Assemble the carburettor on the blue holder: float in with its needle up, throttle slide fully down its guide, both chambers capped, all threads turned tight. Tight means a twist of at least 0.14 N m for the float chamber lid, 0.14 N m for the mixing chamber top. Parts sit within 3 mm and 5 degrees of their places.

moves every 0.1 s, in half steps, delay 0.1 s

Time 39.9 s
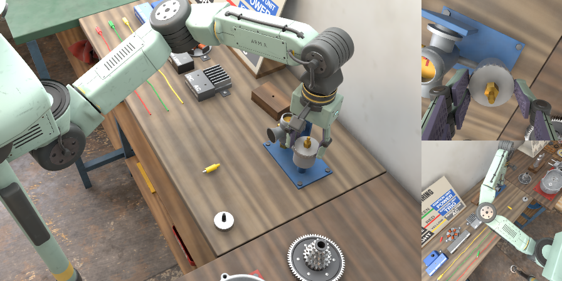C550 R550688402500600500571500429054e481651456

R502500499500612500500
R502500499500614500500e506510498
R502500499500614500500e498488497
R502500496500610500500e498490497
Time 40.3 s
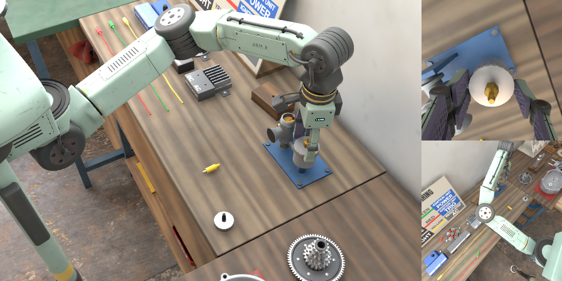C550 R549688402500600500492500400054e483655457

R502500496500612500500
R502500496500614500500e500500500
R502500496499614498500e496490501
R501500494497614500500
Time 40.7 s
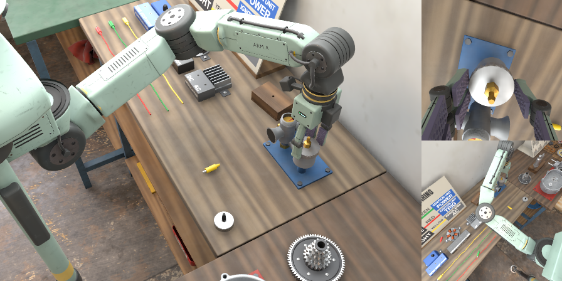C550 R550688402500600501420500440054e483654456

R501500494497612500500e503508500
R501500494498612501500e494492502
R501500494500612500500e499496498
R499500496498614501500
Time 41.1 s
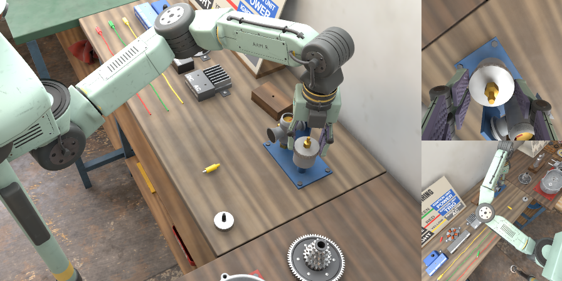C550 R550688403500600501402500522054e483654456

R498500494498612501500e500494497
R498500494498614501500e496490501
R498500494500608500500e502502499
R497500495498594501500
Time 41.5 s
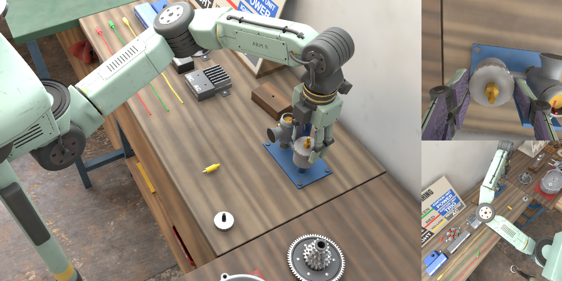C550 R550688402500600500453500588054e483654457

R497500495498574501500
R498500497500542503500
hold
R498500497500502500500
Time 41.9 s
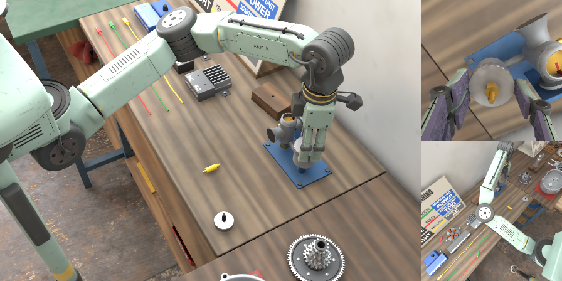C550 R550688402500600500505500600054e484657456

hold
hold
R498500497500490500510
R498500497498480501500e497490500
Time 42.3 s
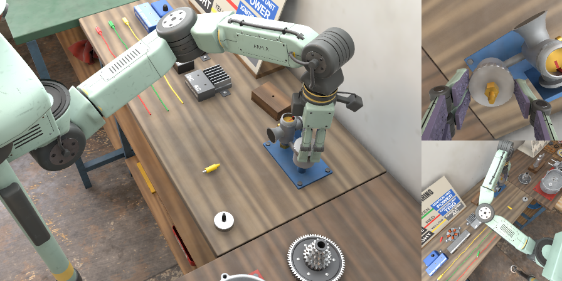C550 R550688402501600500506500600054e484657456

R498500497498460501500
R499500498500438500500
R500502500501412502500e494484499
R500500500501394502500
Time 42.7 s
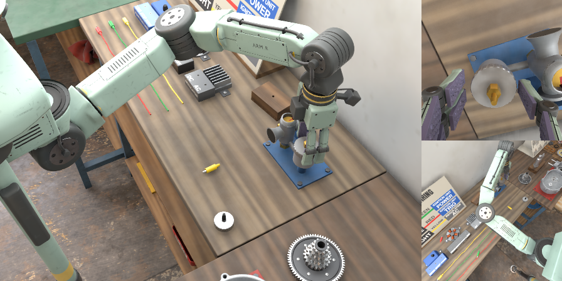C550 R550688402500600500477500597064e483655456

R498498501500386500500e490478500
R501500502500386500500
R500500500500386500500e489474498
R500500500500386500500
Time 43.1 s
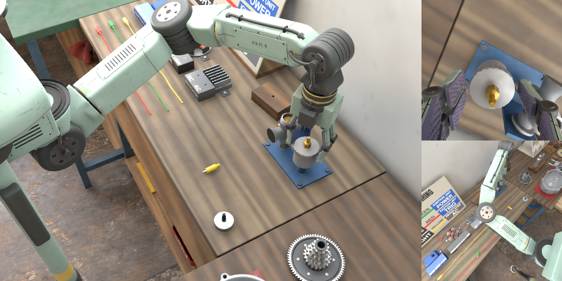C550 R550688402500600500412500547064e482651456

R500498500500384500500e489476498
R500500500500384500500
R500500500500384500500
R500500500500384500500e497496500
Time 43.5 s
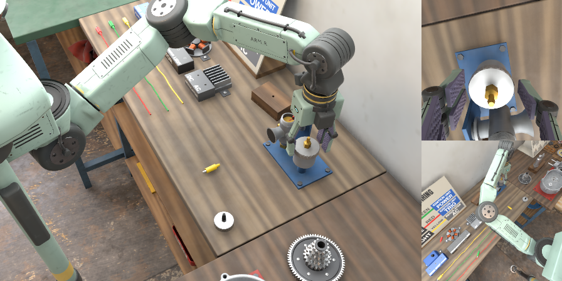C550 R550688402500600500407500463064e479645455

R500500500500384500500
R500500500500386500500e501504502
R500500500500384500500
R500500500500384500500e500500500
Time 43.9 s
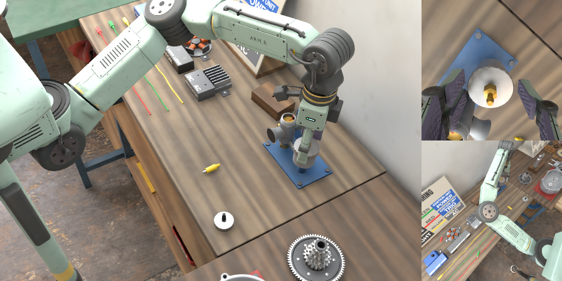C550 R550688402500600500470500405064e479645455

R500500500500384500500
R500500500500386500500e500498500
R500500500500384500500e504508502
R500500500500386500500
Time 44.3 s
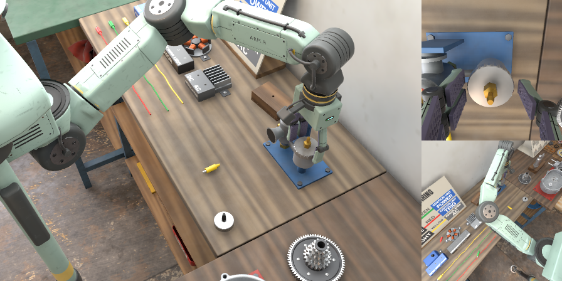C550 R550688402500600500554500416064e479644455

R500500500500384500500e500500500
R500500500500386500500
R500500500500402500500
R500500500500424500500
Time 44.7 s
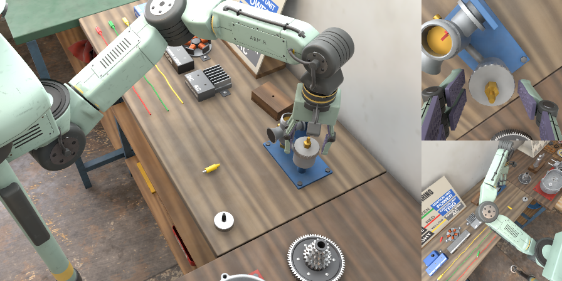C550 R550688402500600500599500486064e479644455

R500500500500460500500
R500500500500486500500
hold
R500500500
